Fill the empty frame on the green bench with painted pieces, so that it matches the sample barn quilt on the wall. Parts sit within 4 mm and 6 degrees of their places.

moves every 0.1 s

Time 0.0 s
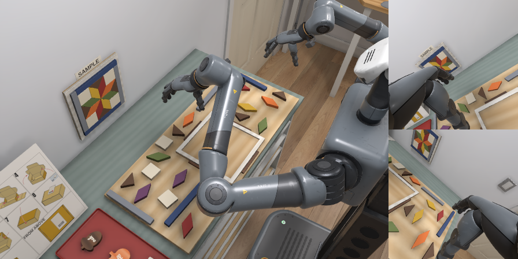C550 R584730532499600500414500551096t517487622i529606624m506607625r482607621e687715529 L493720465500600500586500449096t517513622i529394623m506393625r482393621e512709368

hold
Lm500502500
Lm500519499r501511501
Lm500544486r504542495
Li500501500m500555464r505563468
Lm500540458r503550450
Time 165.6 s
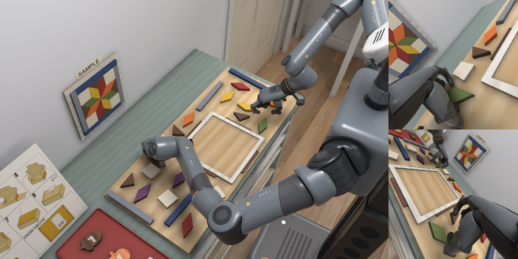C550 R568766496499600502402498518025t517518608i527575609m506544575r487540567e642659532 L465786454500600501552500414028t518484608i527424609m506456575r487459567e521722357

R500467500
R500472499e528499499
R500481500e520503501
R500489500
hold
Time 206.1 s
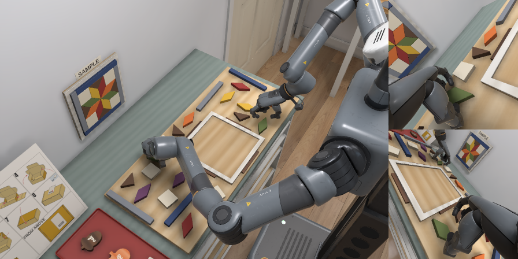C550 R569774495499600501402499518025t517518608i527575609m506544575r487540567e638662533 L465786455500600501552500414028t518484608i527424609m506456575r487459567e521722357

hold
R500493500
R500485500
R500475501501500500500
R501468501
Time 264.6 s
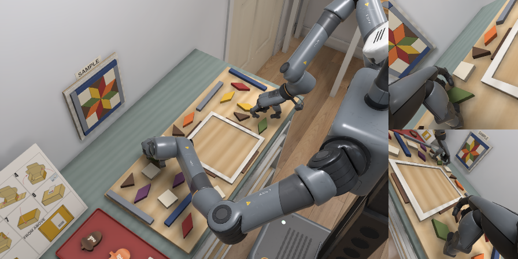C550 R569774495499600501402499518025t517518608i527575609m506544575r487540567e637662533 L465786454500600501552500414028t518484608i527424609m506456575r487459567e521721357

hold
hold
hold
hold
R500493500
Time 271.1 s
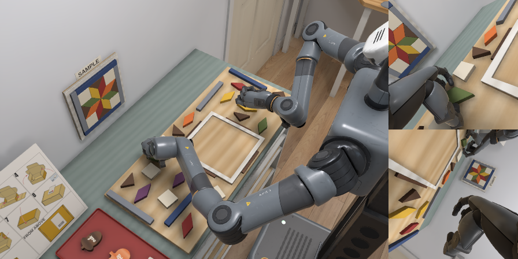C550 R553750504498531595401513494025t517518608i527575609m506544575r487540567e615710539 L465786454500600501552500414028t518484608i527424609m506456575r487459567e521722357

R507514501490509492500e477460499
R513511505493511492500e479460496
R516507508496513492500e482461495
R518504511498514493500e485462495
R518500512499513495500e490466494
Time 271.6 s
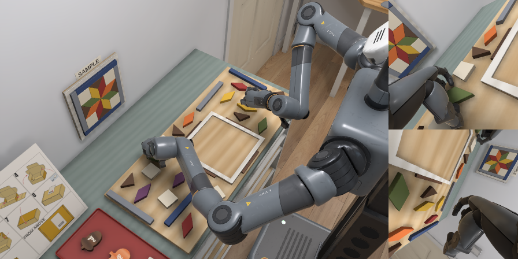C550 R561755508523538590404525514025t517518608i527575609m506544575r487540567e605690537 L465786454500600501552500414028t518484608i527424609m506456575r487459567e521722357

R517498512500512497500e494471495
R514497511501511498500e495477495
R510498508501508498500e496485495
R505498504501504499500e498491498
hold
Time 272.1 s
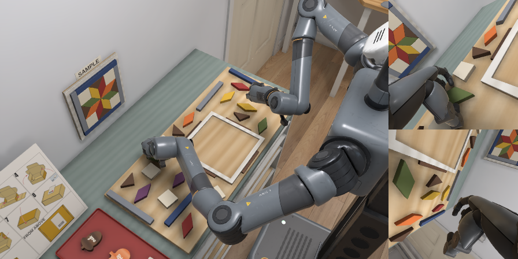C550 R567753513536536586408528527025t517518608i527575609m506544575r487540567e602679534 L465786454500600501552500414028t518484608i527424609m506456575r487459567e521722357

hold
hold
R499501498
R496502494498498500500e499505500
R490504487496494500500e500513502
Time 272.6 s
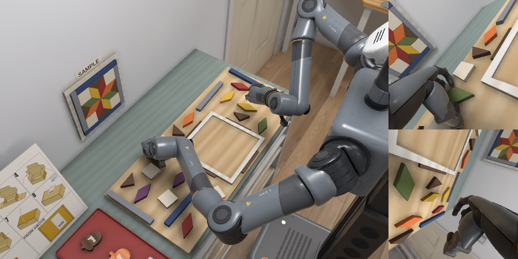C550 R566754511534537586407528525025t517518608i527575609m506544575r487540567e602680534 L465786454500600501552500414028t518484608i527424609m506456575r487459567e521722357

R484507480494491500500e499520503
R479508473493488501500e498530502
R474506468492485502500e499535501 Le500500500
R471504465491484503500e502541500
R470500465491484505500e505546498
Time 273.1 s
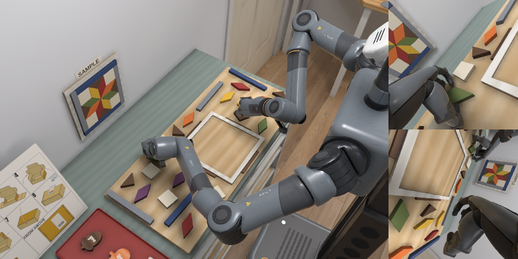C550 R552758495512551585404527497025t517518608i527575609m506544575r487540567e601696534 L465786454500600501552500414028t518484608i527424609m506456575r487459567e521722357

R470495468492486507500e509550497
R471490475493488508500e512550494
R473486484495490509500e516549492
R476484495498493510500e520548490
R480484505500497510500e521544489
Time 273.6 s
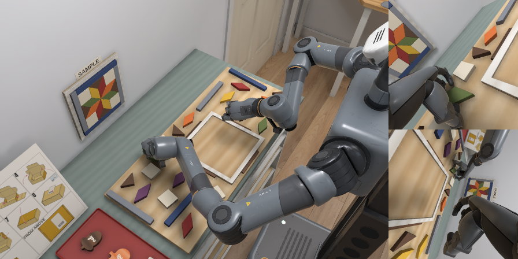C550 R536752485490558580403512479025t517518608i527575609m506544575r487540567e608722531 L465786454500600501552500414028t518484608i527424609m506456575r487459567e521722357

R485486513502500508500e522539488
R490488518503501506500e521533488
R495491519504502505500e519526490
R498494517504503504500e515519491
R499497512503503502500e509512493
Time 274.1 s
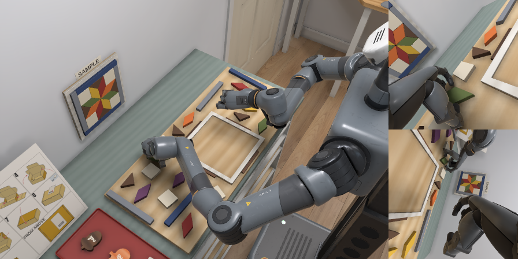C550 R533747494488554583402504482025t517518608i527575609m506544575r487540567e618738525 L465786454500600501552501414028t518484608i527424609m506456575r487459567e521722357

R500499506e505506497
hold
hold
hold
R500499502
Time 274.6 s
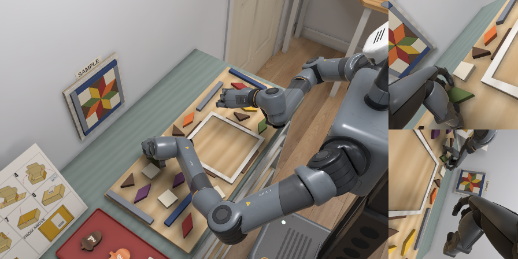C550 R533747495488553584402505483025t517518608i527575609m506544575r487540567e619740524 L465786454500600501552500414028t518484608i527424609m506456575r487459567e521722357

R500497504503499501500
R500495508506498501500e506501502
R500492512509497501500e509502502
R500489516512496502500e512501504
R501485520516496502500e515499506
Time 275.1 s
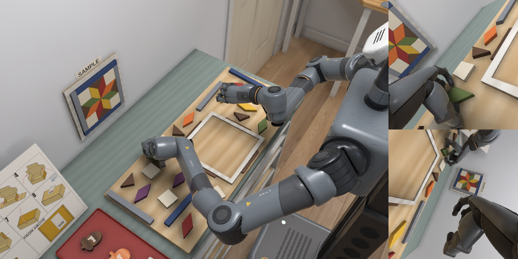C550 R532742501483539590402505479025t517518608i527575609m506544575r487540567e623740525 L465786454500600501552500414028t518484608i527424609m506456575r487459567e521722357

R502481522520495501500e518499506
R504477524525495501500e521498507
R507474524530495500500e524497508
R509470522535495499500e526496508
R511466518540495497500e529494508
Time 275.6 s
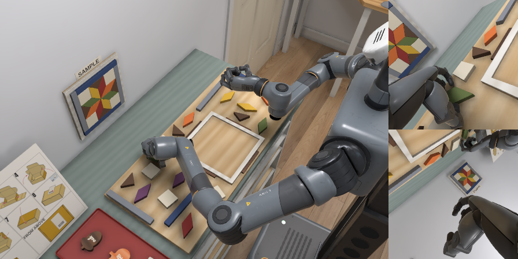C550 R535726514473488596405519476025t517518608i527575609m506544575r487540567e634738529 L465786454500600501552500414028t518484608i527424609m506456575r487459567e521722357

R514464513545497496500e531492508
R517463505550498494500e533490508
R519465496556499492500e536487508
R520468486562501490500e538484507
R520475476568503487500e541479506
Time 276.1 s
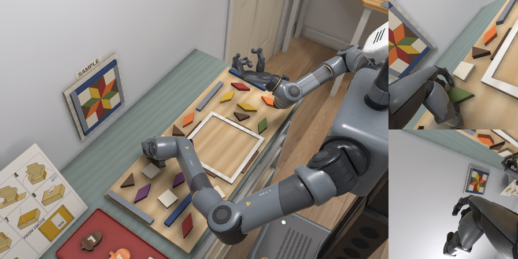C550 R544705510462418543411545509025t517518608i527575609m506544575r487540567e653732533 L465786454500600501552500414028t518484608i527424609m506456575r487459567e521722357

R519486469575504485500e545471505
R516501469576503483500e547464503
R511513478568502482500e543461501
R506518488557501481500e535459500
R504520495548499481500e527459498
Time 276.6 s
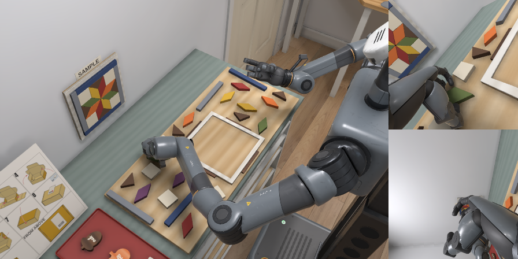C550 R549710496435445448427528562025t517518608i527575609m506544575r487540567e675714534 L465786455500600501551500414028t518484608i527424609m506456575r487459567e521722357

R504522497543498481500e520458498
R505526498540497481500e513459498
R506529497539495481500e508460499
R508531497539493480500e505461498
R510532498539492480500
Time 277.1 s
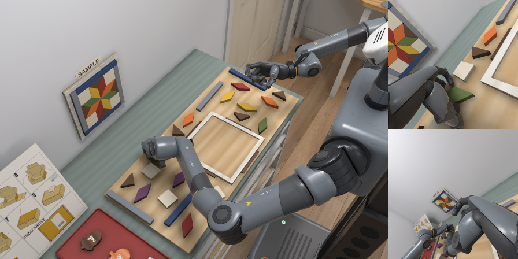C550 R553727494434519428427505568025t517518608i527575609m506544575r487540567e682693533 L465786454500600501552500414028t518484608i527424609m506456575r487459567e521722357

R512532498537491480500
R513531498535490481500
R513528499534489482500
R513525501532488484500e482472500
R513522501529488485500e480474500
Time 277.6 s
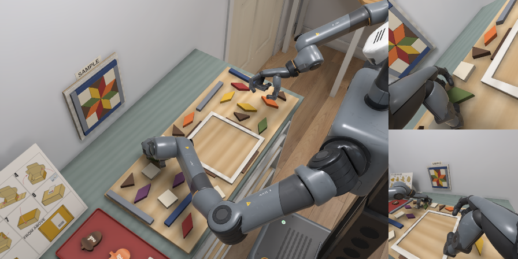C550 R561745495463578449415493551025t517518608i527575609m506544575r487540567e677675533 L465786454500600501552500414028t518484608i527424609m506456575r487459567e521722357

R512519500527488486500
R511515500525489488500
R509512500522489489500e480486501
R507509499520490491500e482489502
R506507498517491492500e482492502
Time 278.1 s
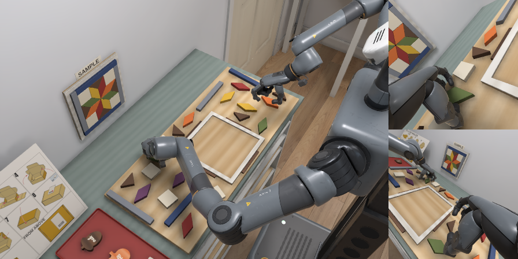C550 R567752496489598482405494531025t517518608i527575609m506544575r487540567e666666533 L465786454500600501552500414028t518484608i527424609m506456575r487459567e521722357

R505504498514491494500e483493500
R504504498512492495500e486495501
R502502499510494496500e488497501
R502502499507496497500
R501501499505497498500
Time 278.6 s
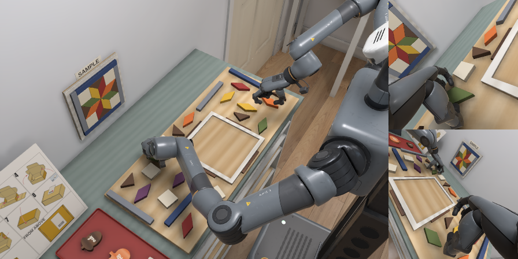C550 R568754496498600499402498519025t517518608i527575609m506544575r487540567e659663534 L465786454500600501552500414028t518484608i527424609m506456575r487459567e521722357

R501500499503498499500
hold
hold
hold
R500507500
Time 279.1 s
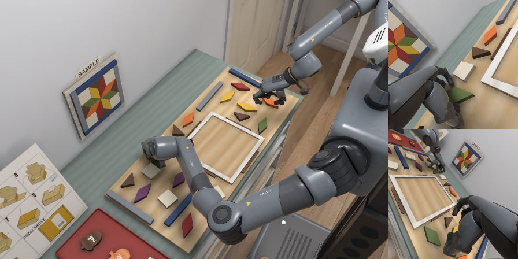C550 R569754496498600501402498518025t517518608i527575609m506544575r487540567e658663534 L465786454500600501552500414028t518484608i527424609m506456575r487459567e521722357

R500515500
R500526500e471490498
R500533500e460488496
R499533500e460494496
R500529499
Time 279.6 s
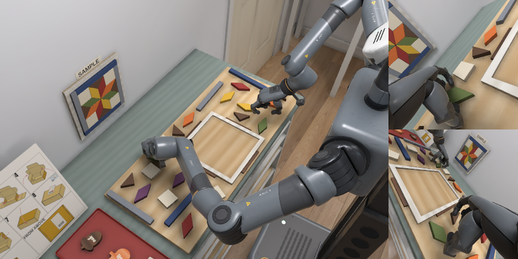C550 R568769496499600502402499517025t517518608i527575609m506544575r487540567e643659533 L465786454500600501552500414028t518484608i527424609m506456575r487459567e521722357

R500519499500501500500
R501510499
R501504500
hold
hold
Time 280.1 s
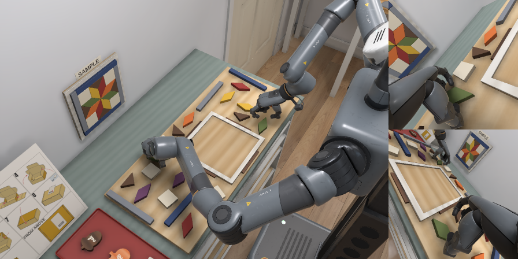C550 R569774495499600501402499518025t517518608i527575609m506544575r487540567e637662533 L465786454500600501552500414028t518484608i527424609m506456575r487459567e521722357

hold
hold
R500493500
R500485500
R500475501
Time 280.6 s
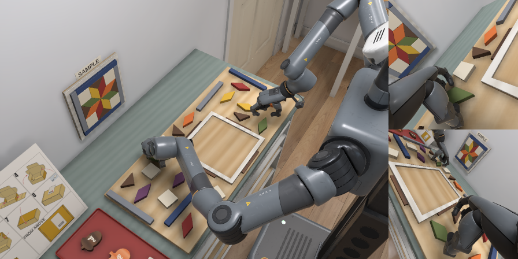C550 R568771495499600502402498518025t517518608i527575609m506544575r487540567e640660533 L465786454500600501552500414028t518484608i527424609m506456575r487459567e521722357

R501468501
R500467500
R500472500
R500481500
R500490500
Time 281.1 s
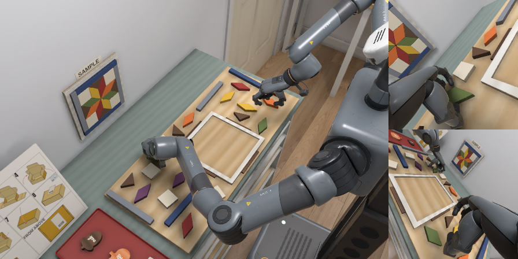C550 R569755495498600501402498518025t517518608i527575609m506544575r487540567e653656531 L465786454500600501552500414028t518484608i527424609m506456575r487459567e521722357

R500496500
hold
hold
hold
R500499499499500500500
R499499499497502501500
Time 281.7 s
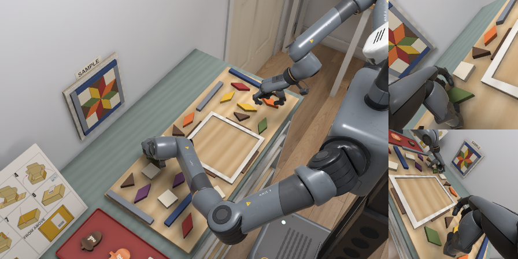C550 R569754495498600500402498519025t517518608i527575609m506544575r487540567e655657531 L465786454500600501552500414028t518484608i527424609m506456575r487459567e521722357

R499499498494504502500
R499498497490506502500e508504501
R498496495486508503500e510503500
R496493494483510505500e512504500
R494491492479512506500e514506501
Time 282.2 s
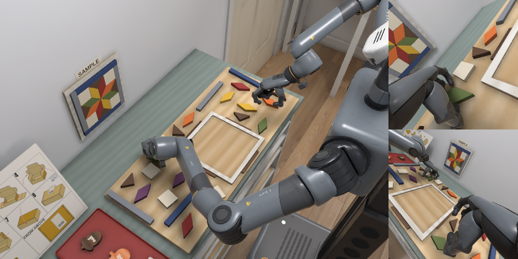C550 R567752492490597477406498533025t517518608i527575609m506544575r487540567e659659532 L465786454500600501552500414028t518484608i527424609m506456575r487459567e521722357

R492488491476513506500e516508502
R490484491472515508500e517511501
R488479491468516509500e518513501
R486473491464517510500e518516502
R484468493461518512500e517519503
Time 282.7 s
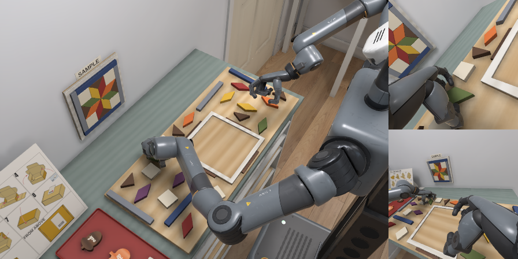C550 R559740486462566435419510557025t517518608i527575609m506544575r487540567e668664532 L465786454500600501552500414028t518484608i527424609m506456575r487459567e521722357

R483463496458518513500
R483459500455517514500e514526505
R484456506452516515500e510526505
R485454513450515515500e506529505
R488455517448513516500e505532507
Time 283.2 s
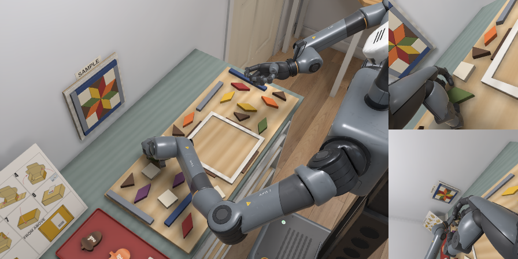C550 R550714488433486427429542557025t517518608i527575609m506544575r487540567e675677535 L465786454500600501552500414028t518484608i527424609m506456575r487459567e521722357

R491460522446512516500e501535508
R494466526446511516500e495536508
R497474529447509515500e491533507
R499484530448507515500e485531507
R499494528449506514500e480531507
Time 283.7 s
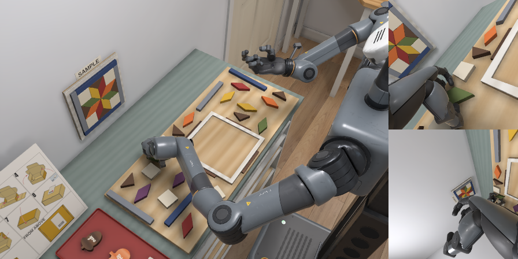C550 R548698505441420489420557517025t517518608i527575609m506544575r487540567e671694538 L465786454500600501552500414028t518484608i527424609m506456575r487459567e521722357

R499504524451505513500e477530507
R500512519454505512500e474528506
R500519514458504511500e473523506
R500524509462504509500e470518505
R500527505465504507500e469514504
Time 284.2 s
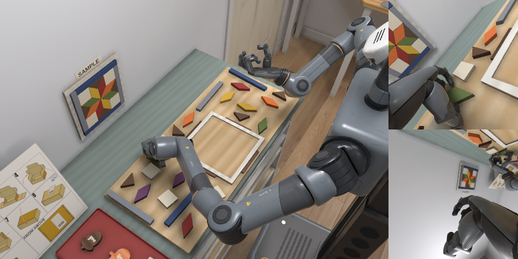C550 R549707515459428556409538483025t517518608i527575609m506544575r487540567e657707542 L465786454500600501552500414028t518484608i527424609m506456575r487459567e521722357

R501528500469504506500e469511503
R503528497474504505500e470508502
R504526495478504504500e472505501
R504524494481503503500e474504499
R505521493484503503500e475502499
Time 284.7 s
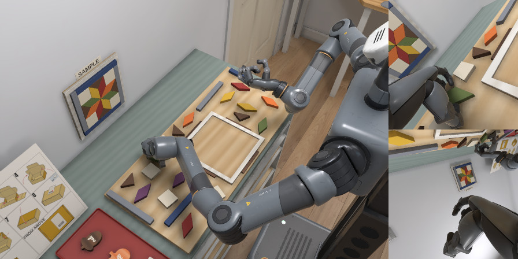C550 R551722514469455584405521476025t517518608i527575609m506544575r487540567e642711543 L465786454500600501552500414028t518484608i527424609m506456575r487459567e521722357

R506519493487504502500e477501500
R505515494490503502500e479499499
R505512495492503501500e482498499
R504509497494502501500e487499498
R504507498496502501500e491499499
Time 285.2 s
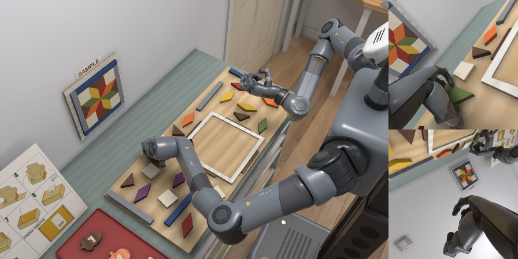C550 R554730511475468591403514478025t517518608i527575609m506544575r487540567e632711543 L465786454500600501552500414028t518484608i527424609m506456575r487459567e521722357

R503504499e494500499
R501502499
hold
R500500500
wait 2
R499500500499500500500
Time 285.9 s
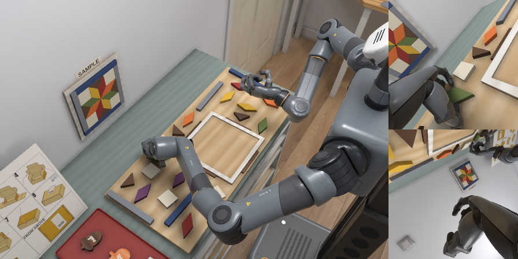C550 R554731511476469592403514479025t517518608i527575609m506544575r487540567e631711542 L465786454500600501552500414028t518484608i527424609m506456575r487459567e521722357

R497502498497499500500e495498499
R492505494494498499500e489496499
R487508490491498498500e480495497
R483511485488498497500e471493495
R481514480486497495500e466489493
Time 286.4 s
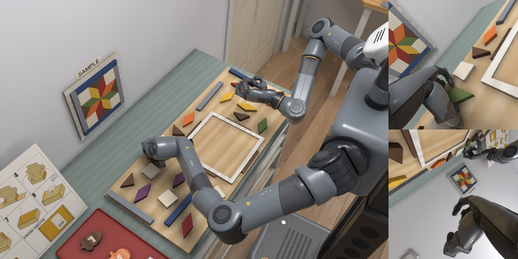C550 R548735506472484595404513474025t517518608i527575609m506544575r487540567e622709541 L465786454500600501552500414028t518484608i527424609m506456575r487459567e521722357

R481516477485497494500e462483491
R483517474484498493500e458478487
R486518473486500491500e456475483
R491518475489501491500e455468478
R496517480492503491500e457463474
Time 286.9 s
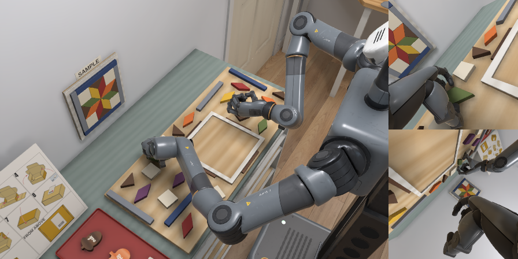C550 R540746493471510595407519469025t517518608i527575609m506544575r487540567e599697533 L465786454500600501552500414028t518484608i527424609m506456575r487459567e521722357

R501514486496506491500e462463471
R506510494499508492500e467462467
R509506501502509495500e472461466
R509501507505510497500e477463465
R509497512507510499500e483468468
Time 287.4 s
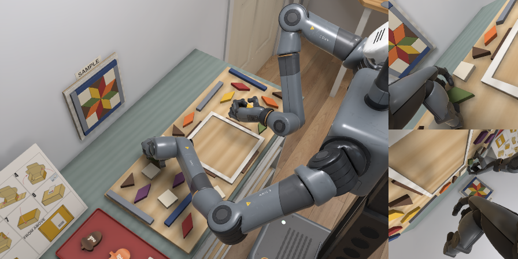C550 R544749493487508599405528485025t517518608i527575609m506544575r487540567e582676516 L465786454500600501552500414028t518484608i527424609m506456575r487459567e521722357

R509494513508510500500e487473470
R508492513507509501500e491478474
R506492511505507502500e495484481
R504494507503504501500e498490488
R502498503502502500500e498496493
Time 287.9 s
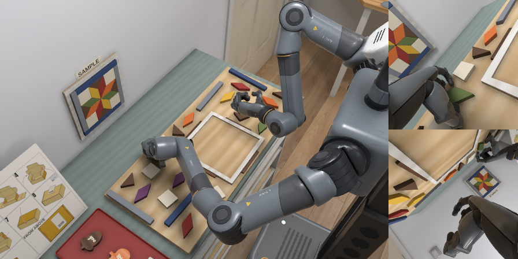C550 R547745499498498600404526499025t517518608i527575609m506544575r487540567e578665504 L465786454500600501552500414028t518484608i527424609m506456575r487459567e521722357

hold
hold
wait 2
R500500499
R500503496498500499500e501505505
R499508490494499497500e502511511
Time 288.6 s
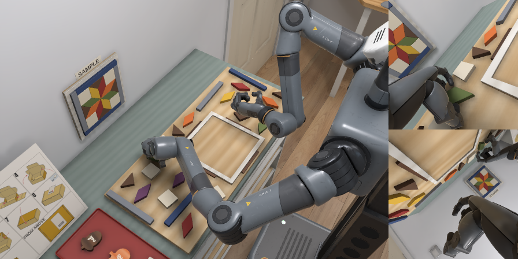C550 R547746498499499600404527499025t517518608i527575609m506544575r487540567e577666504 L465786454500600501551500414028t518484608i527424609m506456575r487459567e521722357

R497512485491499494500e503518516
R495513481489499493500e505524521
R494514479486499492500e509531527
R491512480485498492500e513535530
R489508484484499493500e517538530
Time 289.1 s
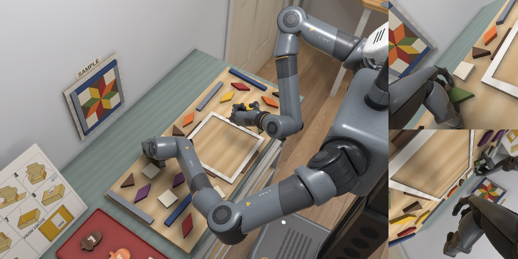C550 R544753488498521598408538490025t517518608i527575609m506544575r487540567e581680516 L465786454500600501552500414028t518484608i527424609m506456575r487459567e521722357

R486504491485499494500e522541530 Le500500500
R485501501486500495500e527542529
R485499512488501496500e532541528
R486498523491502498500e535540524
R489498531493502498500e536534520
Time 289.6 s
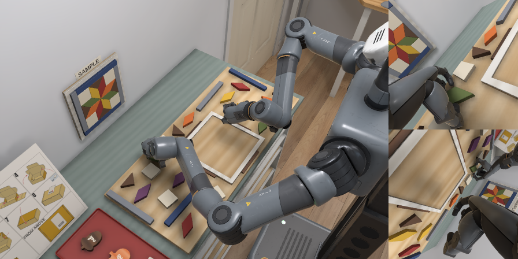C550 R537755490503545589412543482025t517518608i527575609m506544575r487540567e596702530 L465786454500600501552500414028t518484608i527424609m506456575r487459567e521722357

R493498535496503499500e535528517
R497499535498503499500e531523512
R500500532500503499500e526518509
R501499527e521513506
R501499518501501500500e514510503
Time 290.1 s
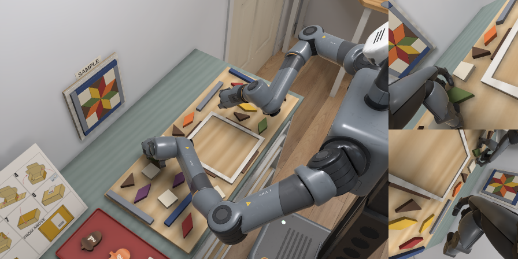C550 R535755508509548587412545484025t517518608i527575609m506544575r487540567e612714536 L465786454500600501552500414028t518484608i527424609m506456575r487459567e521722357

R501500509
hold
hold
hold
hold
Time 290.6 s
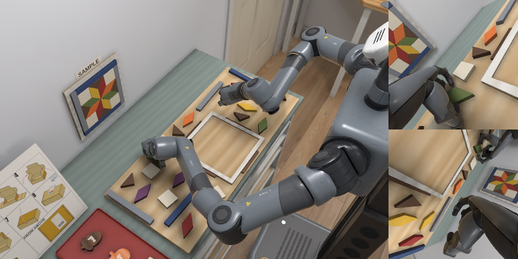C550 R536755510509548587412545485025t517518608i527575609m506544575r487540567e614715537 L465786454500600501552500414028t518484608i527424609m506456575r487459567e521722357

hold
R500500501
R501501503
R502502507499499501500
R504503512e516503505
R506504516500498502500e521506505
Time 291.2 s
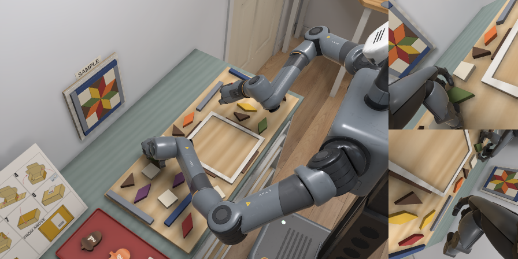C550 R537756514508549587412544483025t517518608i527575609m506544575r487540567e617715538 L465786454500600501552500414028t518484608i527424609m506456575r487459567e521722357

R507505520501497503500e527505507
R509505523501496503500e531503507
R512504526502495503500e536500507
R515503528504494503500e541498507
R518501530506492503500e544495505
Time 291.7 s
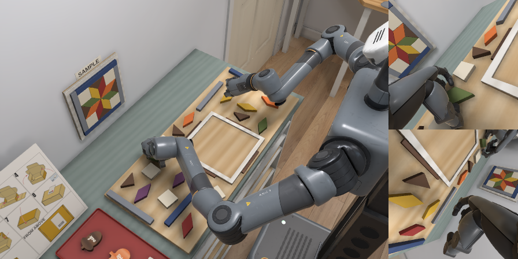C550 R543758527497545589411540477025t517518608i527575609m506544575r487540567e635716541 L465786454500600501552500414028t518484608i527424609m506456575r487459567e521722357

R520499530508491502500e546492503
R522497528511488501500e548486501
R522493525514485500500e548483498
R520486519517482499500e546478496
R516478513521478498500e542472494
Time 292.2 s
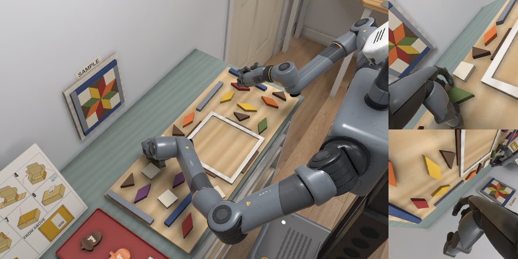C550 R553753540471523593420547464025t517518608i527575609m506544575r487540567e660708541 L465786454500600501552500414028t518484608i527424609m506456575r487459567e521722357

R508469504528473497500e536470493
R499459493535468497500e529469492
R491451482541465497500e522470492
R487449471546464496500e517474493
R487453461550464497500e511477494
